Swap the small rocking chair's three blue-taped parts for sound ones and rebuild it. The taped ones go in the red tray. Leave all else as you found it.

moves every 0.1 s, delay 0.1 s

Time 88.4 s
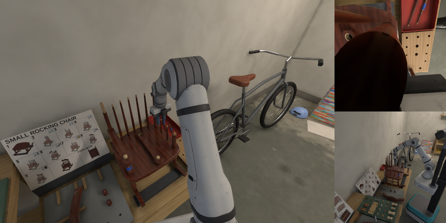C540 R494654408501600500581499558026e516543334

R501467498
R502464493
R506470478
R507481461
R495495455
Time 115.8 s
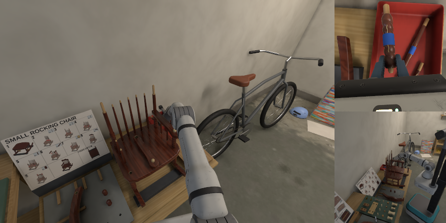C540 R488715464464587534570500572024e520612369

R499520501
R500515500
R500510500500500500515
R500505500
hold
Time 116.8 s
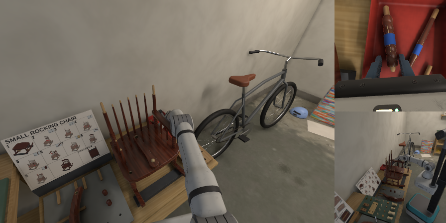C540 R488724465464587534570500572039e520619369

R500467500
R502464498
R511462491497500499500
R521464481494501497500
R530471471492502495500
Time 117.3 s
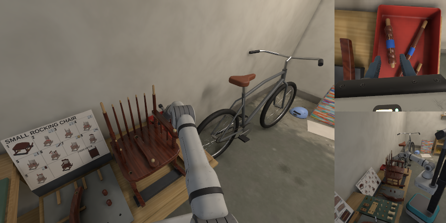C540 R491706463465588533570501572043e522599367

R534478464492502494500
R535482459492502494500
R534482458492502495500
R534483457492502495500
R533484456493502494500
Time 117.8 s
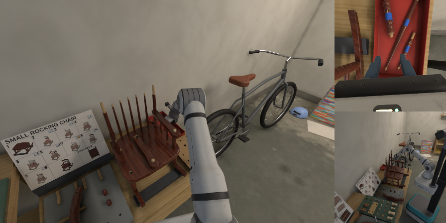C540 R508695444475594522573504568043e529576361

R532485455494502494500
R531485455494502495500
R531485455493502495500
R532486455493503495500
R531486455494502495500
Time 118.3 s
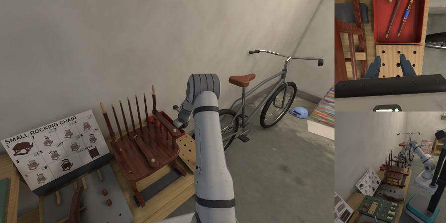C540 R524687421484598513576504565043e535559351

R531486455495502495500
R531487454495502495500
R531487454495502495500
R530487454495502495500
R530489455495503495500
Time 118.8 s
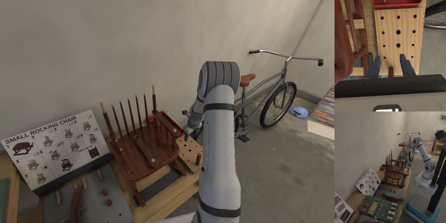C540 R540680398493600506579502562043e541546339

R529497456495503495500
R525506460496502495500
R516515475497501497500
R506519489
R502514498
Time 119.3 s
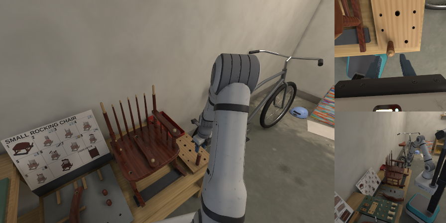C540 R552682380500600500581500559043e545543336

hold
hold
R500500500
R500502500
R500508500
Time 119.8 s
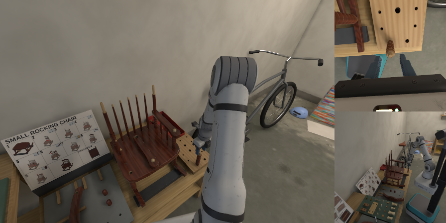C540 R552685380500600499581500559043e545544337

R499515501
R499520501
R500521500
R501518500
R500514500
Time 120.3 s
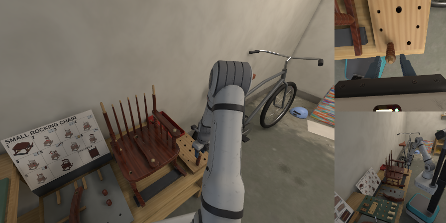C540 R552693380500600499581501559043e546551343

R500507500
hold
hold
R500499500500501500460
R500500500500501500460
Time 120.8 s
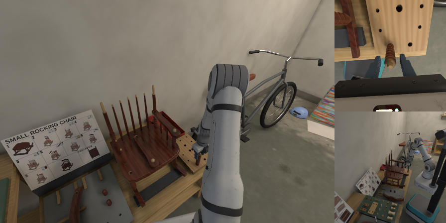C540 R552696380500600499581500559043e547552344

R500500500500500500460
hold
R500500500500500500468
hold
hold
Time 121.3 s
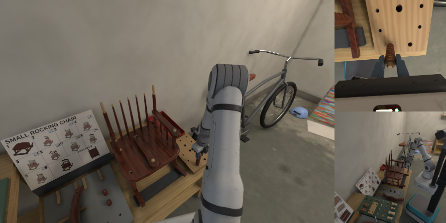C540 R552696380500600499581500558024e547552344

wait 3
R500492500
R500483500
R500477500
R499475499
R493469496
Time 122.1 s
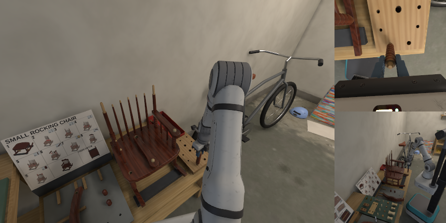C540 R552689380500600500581500558024e546546339

R485462492
R474460485
R466462480
R462464477
R461465476
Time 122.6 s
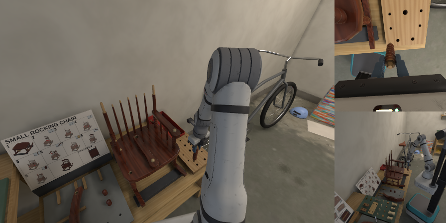C540 R540670373501600500581500558024e536532321

R460466475
R459467476
R458467478499500500500
R456468479
R454470481
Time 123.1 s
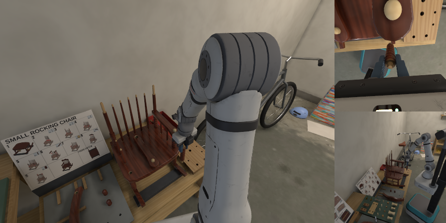C540 R519653361501600500581499558024e528523300

R452472482
R450475485
R449477486
R447480488
R445482490500500501500
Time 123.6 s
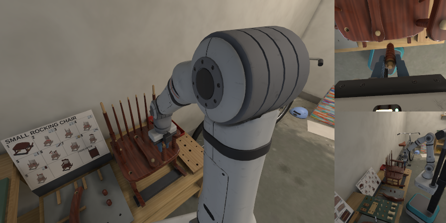C540 R495639352502600500581499558024e524520289

R444485491
R444489492
R450498493500500501500
R458508494
R474513496
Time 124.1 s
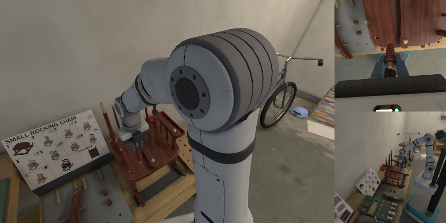C540 R468634347502600501582498558024e516522291

R490514498500500501500
R499511500
R500507501
hold
R500501500
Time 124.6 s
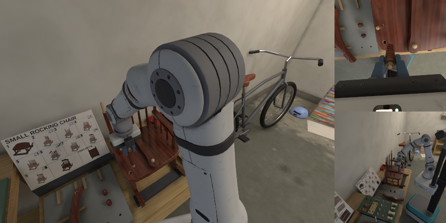C540 R463640347501600500581499558024e513523294

hold
hold
R494506496
R489512492
R488515491
